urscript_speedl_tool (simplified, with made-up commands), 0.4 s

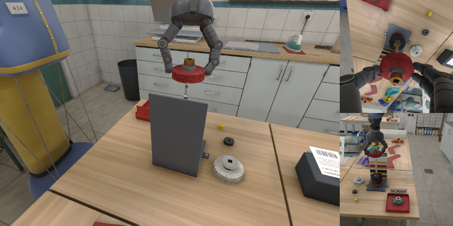R 53 151 467, -3 93 -37, 100 1 -6, 81, tips 0 -53 176, 15 50 178, -15 52 178. Camera 460, 1 54 84, 100 -1 0

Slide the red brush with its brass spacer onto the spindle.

speedl(in_tool([0.008, 0.002, 0.019, 0.00, 0.00, 0.00]), a=5)
rq_move(143)
set_thumb([0.000, 0.000, 0.000])
set_index([0.000, 0.000, 0.000])
set_middle([0.000, 0.000, 0.000])
